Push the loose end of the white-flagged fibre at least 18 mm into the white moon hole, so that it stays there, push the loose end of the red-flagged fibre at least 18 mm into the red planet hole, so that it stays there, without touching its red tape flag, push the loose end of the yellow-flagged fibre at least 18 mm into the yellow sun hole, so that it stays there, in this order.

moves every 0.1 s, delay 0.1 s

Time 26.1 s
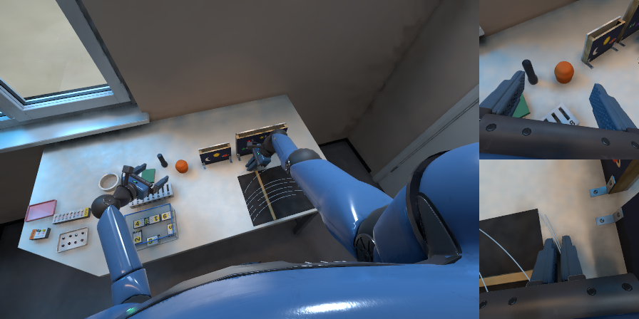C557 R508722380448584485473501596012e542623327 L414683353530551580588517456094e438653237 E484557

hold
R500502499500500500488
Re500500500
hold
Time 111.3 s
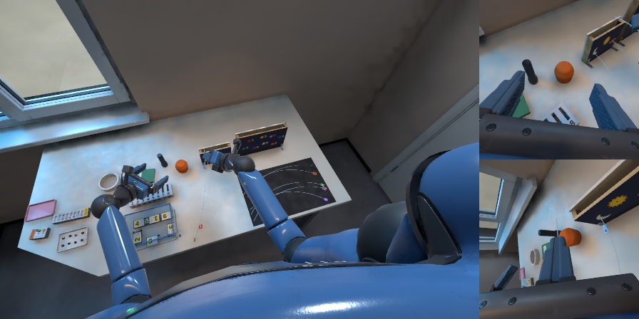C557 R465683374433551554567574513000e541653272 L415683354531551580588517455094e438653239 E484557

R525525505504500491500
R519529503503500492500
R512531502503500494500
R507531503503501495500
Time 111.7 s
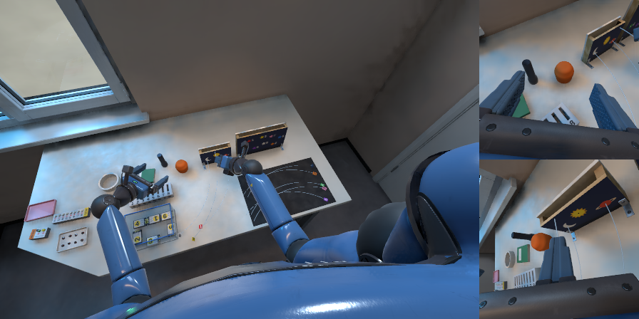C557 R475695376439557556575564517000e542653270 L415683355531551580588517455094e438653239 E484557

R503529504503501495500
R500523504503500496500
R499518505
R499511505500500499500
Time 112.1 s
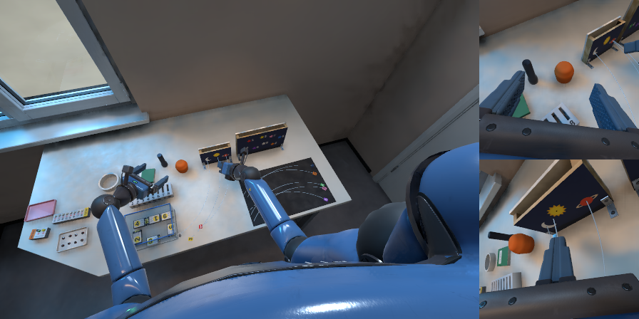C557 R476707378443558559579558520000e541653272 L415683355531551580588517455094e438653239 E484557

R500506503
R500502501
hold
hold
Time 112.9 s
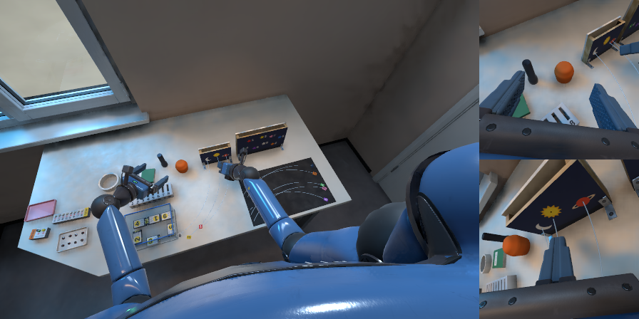C557 R475709380444558559579558519000e540652275 L415683355531551580588517455094e438653239 E484557

R498499504
R499499504
R499499504
R498499505
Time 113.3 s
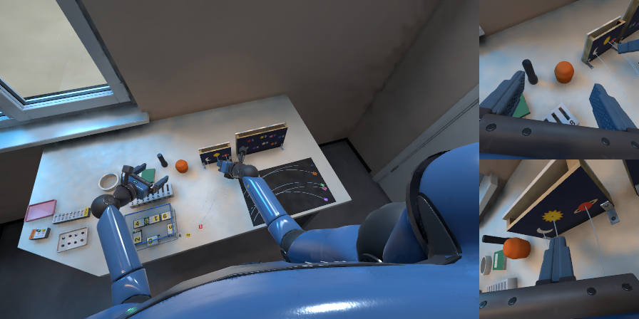C557 R475709381444558559579558519000e539652277 L416683355531551580588517455094e438653239 E484557

R498499506
R498499506
R498499507501500500500
R498500507503499501500
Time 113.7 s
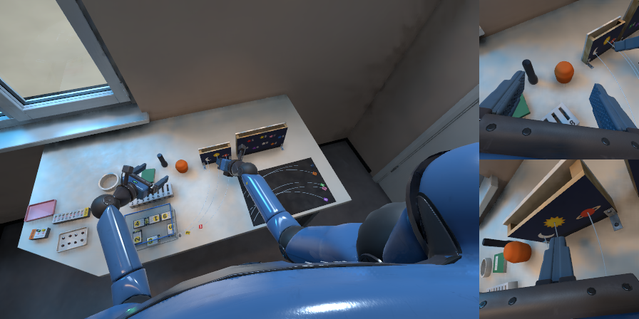C557 R474709384444558559579558519000e538651279 L415683355531551580588517455094e438653239 E484557

R499501506506498502500
R500501505508497502500
R500501504509496502500
R500501503506497502500
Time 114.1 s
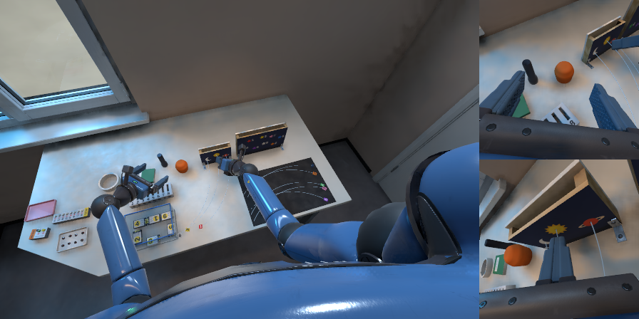C557 R473709387440551562577557528000e538651281 L416683354531551580588517455094e438653239 E484557

R500500502503499501500
hold
hold
hold
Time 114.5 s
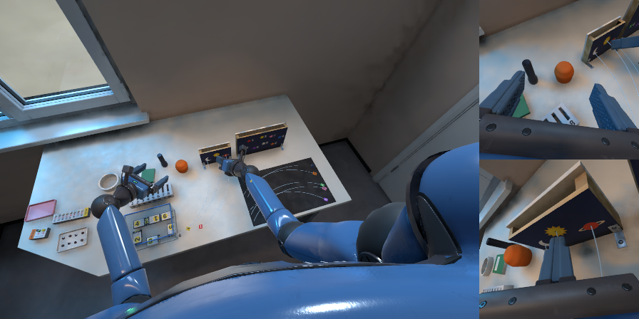C557 R473709387438547563576557532000e538651282 L415683354531551580588517455094e438653239 E484557

R500500501500500500512
hold
hold
hold
hold
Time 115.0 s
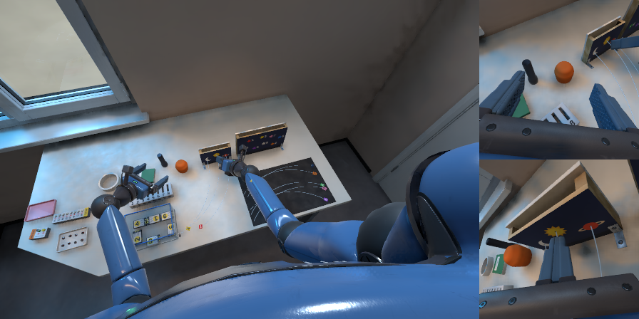C557 R473710388438547563576557532000e538651283 L415683355531551580588517455094e438653239 E484557

hold
R500499499
R503496498
R506492496
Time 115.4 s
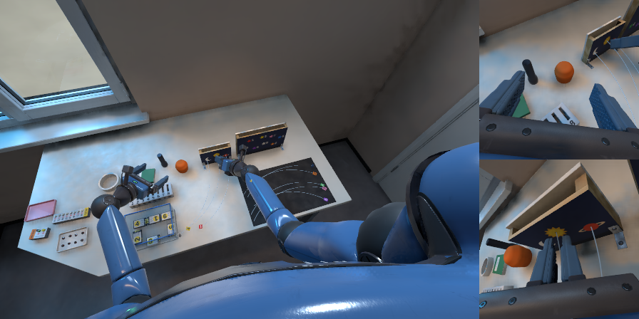C557 R473709388438547563576557532012e538651282 L416683355531551580588517455094e438653239 E484557

R509483493
R511475491500500500504
R507468492499499500500
R502464492497498499518
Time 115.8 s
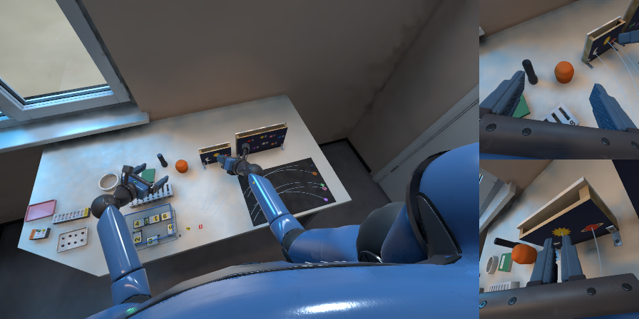C557 R477702385438547563576557532012e541652276 L416683354531551580588517455094e438653239 E484557

R498466495494496497500
R495472498492493496521
R493476500489491495500
R493479500487490494527
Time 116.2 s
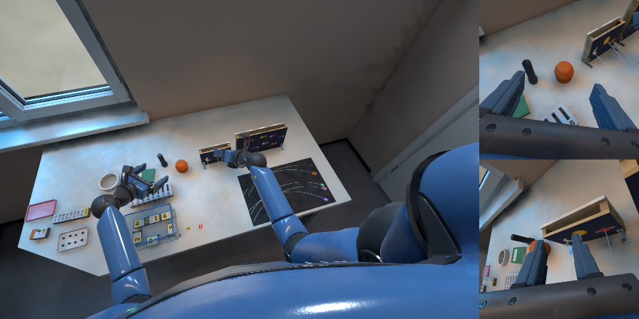C557 R476688383437555555576556532044e541652276 L415683355531551580588517455094e438653239 E484557

R494480500487489493500
R494480500487489493523
R494481500487490494500
R495483500488491495509
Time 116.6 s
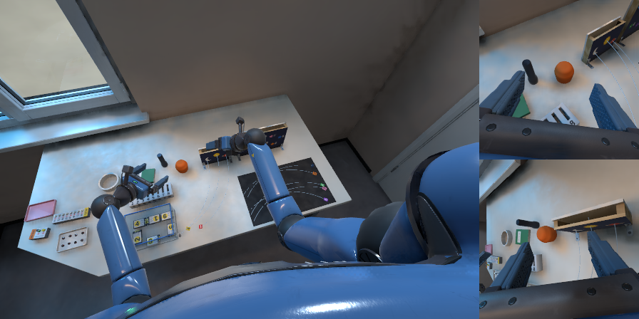C557 R474679382436570533577555533086e537649288 L415683354531551580588517455094e438653239 E484557

R497486500492494496500
R498491499495496497500
R499496499
R500498500499499500500
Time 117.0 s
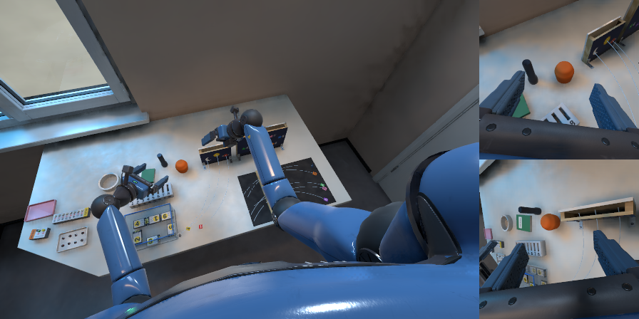C557 R472673382438577517577555533094e534644298 L416683354531551580588517455094e438653238 E484557

hold
hold
hold
hold
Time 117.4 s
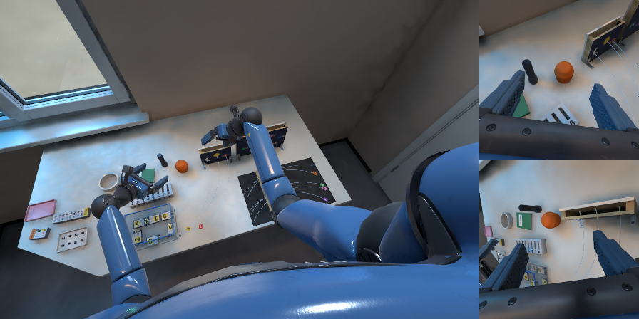C557 R472673383438577515577555533094e534644299 L415683355531551580588517455094e438653239 E484557

hold
hold
hold
hold
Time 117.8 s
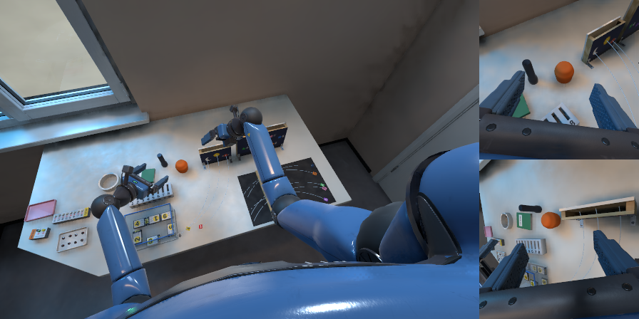C557 R472673382438577516577555533094e534644299 L416683354531551580588517455094e438653239 E484557

hold
hold
hold
hold
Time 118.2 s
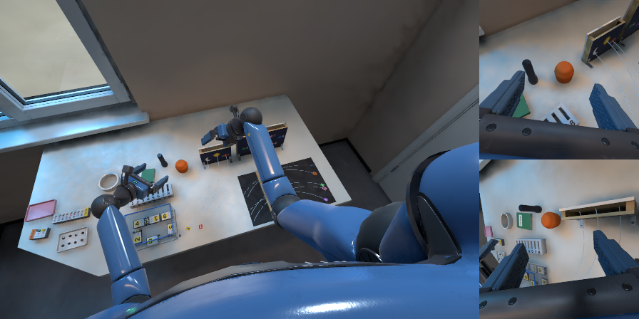C557 R472673382438577516577555533094e534644299 L415683355531551580588517455094e438653239 E484557

done
